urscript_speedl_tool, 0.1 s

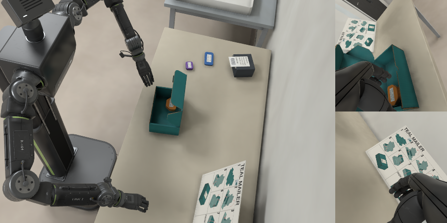R -52 1401 431, 13 99 -6, 99 -12 10, 62, tips 12 2 105, 18 77 105, 3 77 105, -10 77 102, -23 75 92. L -39 1409 1105, 23 96 14, -31 -7 95, 81, tips 12 9 104, 18 -87 105, 3 -88 106, -11 -88 102, -23 -85 87. Base. Camera 2373, 5 84 54, 100 -6 0

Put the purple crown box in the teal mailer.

speedl(in_tool([0.008, 0.008, -0.002, -0.03, -0.03, 0.00]), a=5) # right
rq_move(59) # right
set_thumb([0.000, 0.000, 0.000]) # right
set_index([0.000, 0.000, 0.000]) # right
set_middle([0.000, 0.000, 0.000]) # right
set_ring([0.000, 0.000, 0.000]) # right
set_little([0.000, 0.000, 0.000]) # right
speedl(in_tool([-0.004, 0.006, 0.005, 0.00, 0.00, 0.00]), a=5) # left
rq_move(0) # left
set_thumb([0.000, 0.000, 0.000]) # left
set_index([0.000, 0.000, 0.000]) # left
set_middle([0.000, 0.000, 0.000]) # left
set_ring([0.000, 0.000, 0.000]) # left
set_little([0.000, 0.000, 0.000]) # left
set_base([0.111, 0.154, 0.00])
